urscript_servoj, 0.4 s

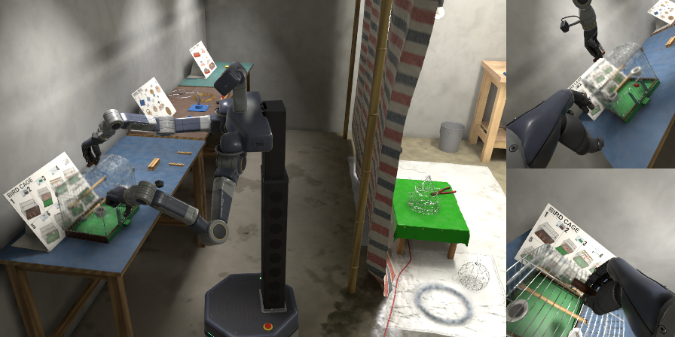R joints -11 95 -59 37 32 -92 57, 683 18 317, 4 -2 -100, 94 -33 5, 9, tips 15 33 124, 21 57 125, 3 58 125, -13 59 122, -28 55 109. L joints 68 56 -43 91 89 -81 -38, 521 320 260, 31 -28 -91, -67 61 -42, 57, tips 14 -11 124, 24 -83 125, 7 -82 125, -10 -41 66, -21 -39 60. Torso joints 587. Base. Camera 118 1823 1185, -7 -89 -46, -100 8 -1
servoj([-0.2006, 1.6523, -1.0370, 0.6521, 0.5565, -1.6065, 1.0021]) # right
rq_move(231) # right
set_thumb([0.015, 0.033, 0.124]) # right
set_index([0.021, 0.057, 0.125]) # right
set_middle([0.003, 0.058, 0.125]) # right
set_ring([-0.013, 0.059, 0.122]) # right
set_little([-0.028, 0.055, 0.109]) # right
servoj([1.1786, 0.9772, -0.7425, 1.5806, 1.5510, -1.4221, -0.6656]) # left
rq_move(104) # left
set_thumb([0.014, -0.011, 0.124]) # left
set_index([0.024, -0.083, 0.125]) # left
set_middle([0.007, -0.082, 0.125]) # left
set_ring([-0.010, -0.041, 0.066]) # left
set_little([-0.021, -0.039, 0.060]) # left
set_torso([0.587])
set_base([0.000, 0.000, 0.0000])

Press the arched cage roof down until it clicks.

servoj([-0.2043, 1.6547, -1.0369, 0.6463, 0.5549, -1.6063, 1.0028]) # right
rq_move(217) # right
set_thumb([0.015, 0.030, 0.124]) # right
set_index([0.021, 0.061, 0.125]) # right
set_middle([0.004, 0.061, 0.126]) # right
set_ring([-0.013, 0.062, 0.122]) # right
set_little([-0.028, 0.058, 0.109]) # right
servoj([1.1787, 0.9760, -0.7429, 1.5798, 1.5506, -1.4217, -0.6669]) # left
rq_move(103) # left
set_thumb([0.015, -0.010, 0.124]) # left
set_middle([0.007, -0.083, 0.125]) # left
